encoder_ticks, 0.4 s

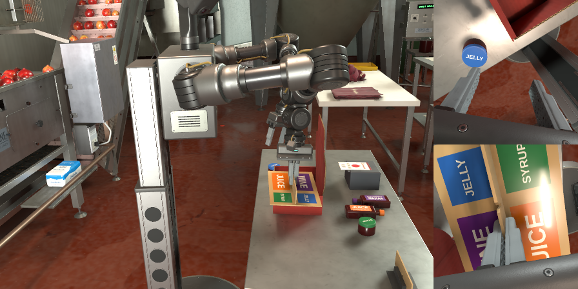R joints 102 21 -120 131 -71 -2 110, 375 -211 141, -5 -16 -99, -100 9 4, 2. L joints 98 16 -107 121 -69 13 -39, 359 107 164, -26 -2 -96, -77 -60 22, 64. Torso joints 804. Base. Camera 148 -1401 705, -1 94 -34, 100 0 -4
3213,2286,680,3534,1243,2026,3304,2,3158,2236,830,3426,1263,2199,1606,64,804,0,0,2048

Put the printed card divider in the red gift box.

3223,2094,691,3415,1266,2102,3420,0,3081,2300,800,3354,1268,2180,1901,64,803,0,0,2048
